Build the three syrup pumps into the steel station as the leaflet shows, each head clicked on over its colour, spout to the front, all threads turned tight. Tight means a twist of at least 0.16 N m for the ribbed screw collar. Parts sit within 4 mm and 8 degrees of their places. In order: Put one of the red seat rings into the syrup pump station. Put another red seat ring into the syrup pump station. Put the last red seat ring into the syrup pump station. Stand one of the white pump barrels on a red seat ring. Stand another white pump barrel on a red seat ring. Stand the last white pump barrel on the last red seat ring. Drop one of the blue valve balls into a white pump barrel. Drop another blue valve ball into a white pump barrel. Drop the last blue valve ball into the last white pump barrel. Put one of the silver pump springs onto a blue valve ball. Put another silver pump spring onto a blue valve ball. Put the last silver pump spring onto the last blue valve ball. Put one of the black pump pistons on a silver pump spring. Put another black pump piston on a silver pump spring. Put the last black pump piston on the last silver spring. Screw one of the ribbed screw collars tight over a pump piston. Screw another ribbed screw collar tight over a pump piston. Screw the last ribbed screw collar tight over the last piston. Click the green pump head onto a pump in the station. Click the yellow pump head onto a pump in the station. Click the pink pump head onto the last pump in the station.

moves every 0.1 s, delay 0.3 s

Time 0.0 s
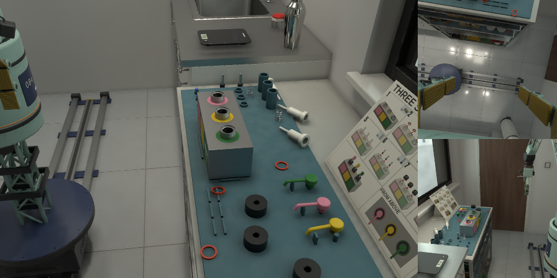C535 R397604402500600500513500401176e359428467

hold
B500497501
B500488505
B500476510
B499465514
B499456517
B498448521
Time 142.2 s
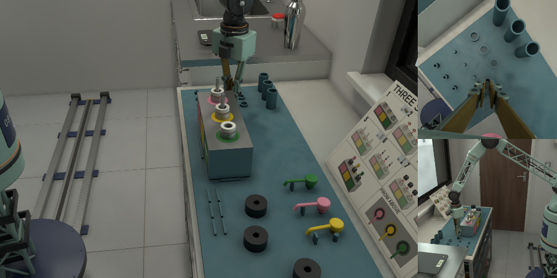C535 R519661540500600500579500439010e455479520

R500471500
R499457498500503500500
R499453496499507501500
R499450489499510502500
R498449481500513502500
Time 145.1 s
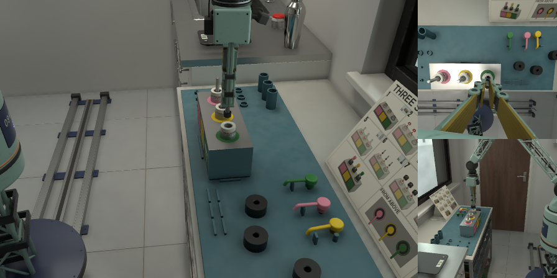C535 R512618464500600500498500400010e433445470

R501518500
R500514500
R500510500500500500500
R499505500
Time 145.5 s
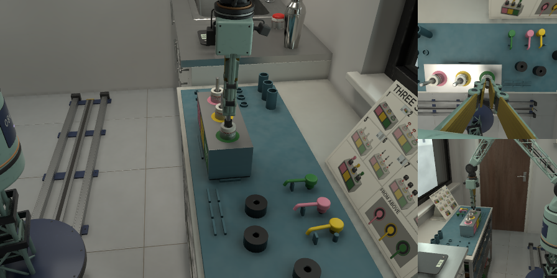C535 R513626463499600500498500400010e438450469

R500501500
hold
hold
R500500500500500500511
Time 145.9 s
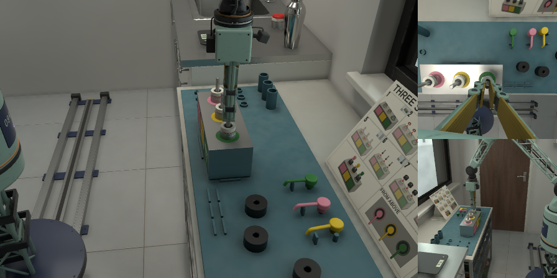C535 R513628463499600500498500400010e440452469

hold
hold
hold
hold
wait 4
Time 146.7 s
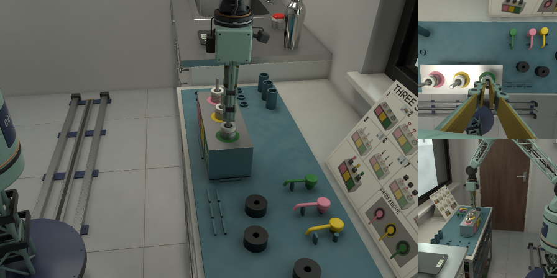C535 R513628463499600500498500400018e440452469

hold
R500486500
R501473497500498500540
R507472482500489500540
R515483465500479500540
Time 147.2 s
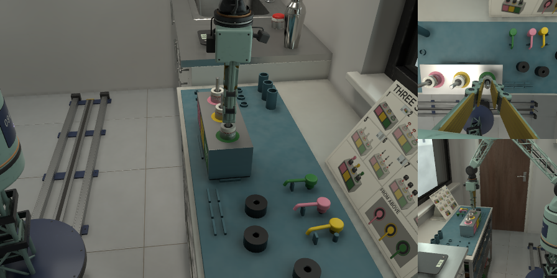C535 R513627463499600500498500400022e438450469

R519496454501473501536
R519504451501471501500
R520511450500470500500
R520514451499469499500
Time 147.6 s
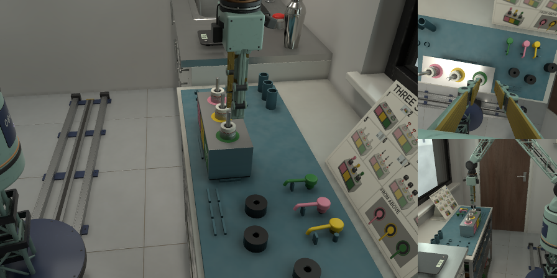C535 R518618451499600501525501403061e436449462

R519514452499468498500
R520516452499467498500
R520517451499466498500
R519518452498466498500
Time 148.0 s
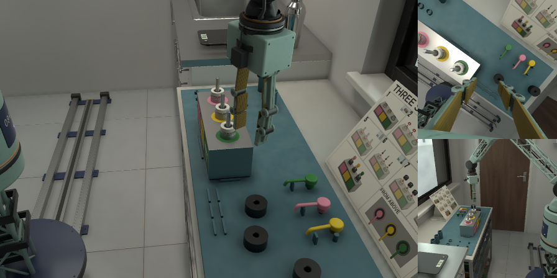C535 R526623430498600502566502425068e443459449

R519519453498466498500
R519520453499466498500
R519522453499467498500
R519523453498468498500
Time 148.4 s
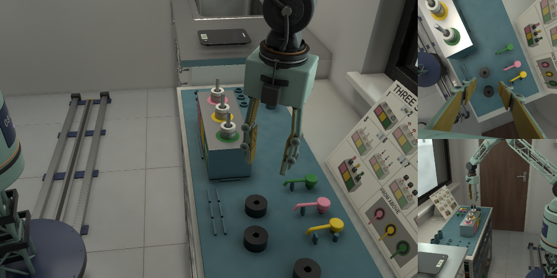C535 R534630409498600501595502468068e449471437

R518523455498469498500
R518525456499469498500
R518528457499471498500
R517529460499474497500
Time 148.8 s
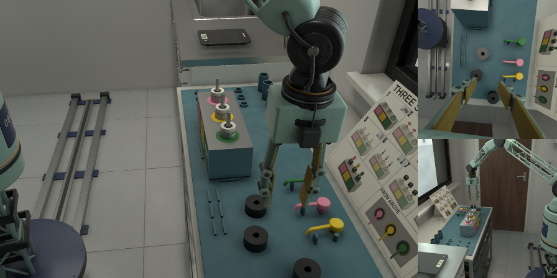C535 R542639389498600501598502517068e455486424

R513528470498480497500
R508525481498486498500
R504518492498493498500
R502510497
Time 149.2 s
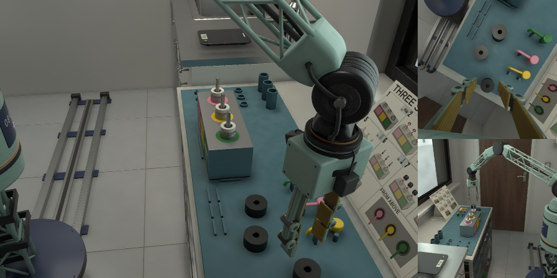C535 R549651373498600502584501554068e459504414

hold
hold
hold
hold
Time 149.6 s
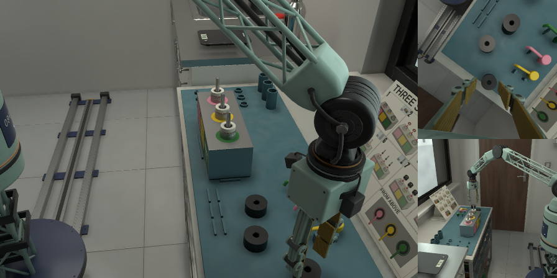C535 R550656370499600501581500559068e460508413

hold
R500511501
R500521501
R501525500
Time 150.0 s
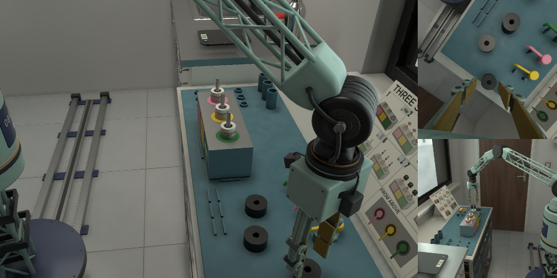C535 R550656370500600500581500559068e460507413

R501519500
R500512500
R500510500
hold
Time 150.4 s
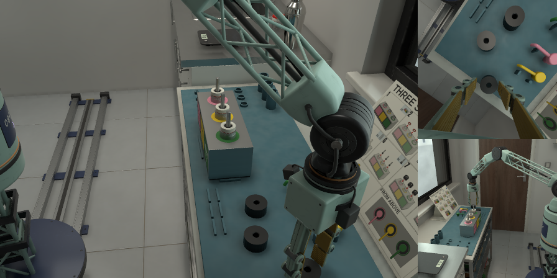C535 R550665371499600500581500559068e462514412

R500501500
hold
R500500500500500500460
R500500500500500500460
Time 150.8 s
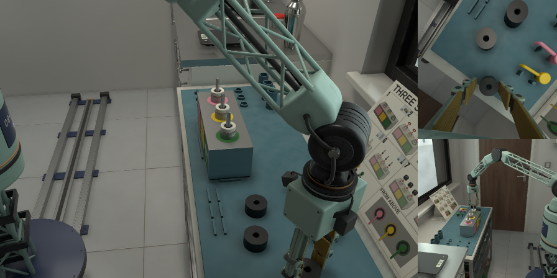C535 R550667371500600500581500559068e463515412

R500500500500500500460
R500499500500500500460
R500500500500500500460
R500500500500500500490
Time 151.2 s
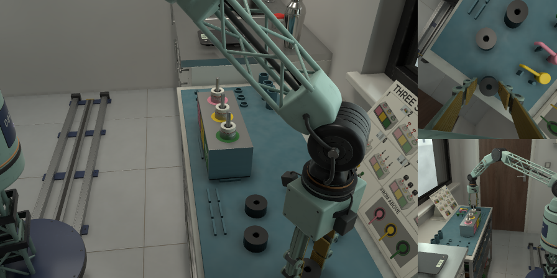C535 R550667371500600500581500559054e463515412

R500500500500500500490
R500500500500500500490
hold
hold
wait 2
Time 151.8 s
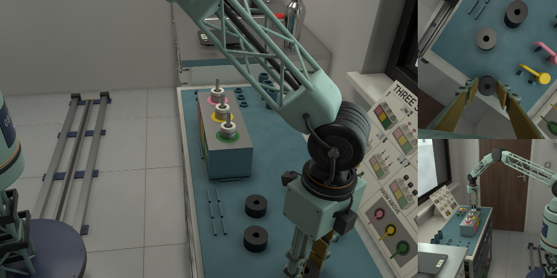C535 R550667371500600500581500559054e463515412

R499485503500499500500
R497471509500497500500
R491462521500495500500
R487465532500494501500
R484467539500493502500
R483469540501493502500
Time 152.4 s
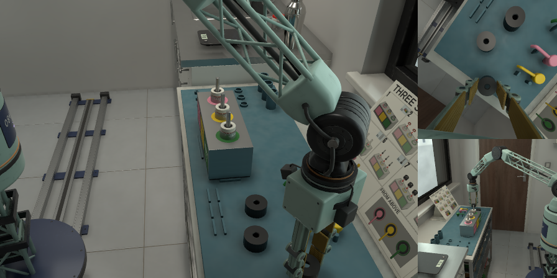C535 R549659373501600500579499561054e460504415

R482473542502492502500
R482474543502492502500
R482475544501492502500
R482476544501492503500
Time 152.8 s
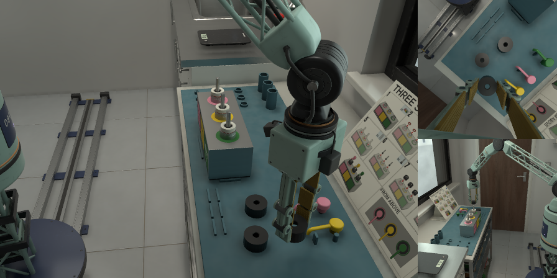C535 R542645390502600499572499569054e454484427

R481477545501491503500
R481478545502491502500
R481479546502491502500
R482479546501491502500
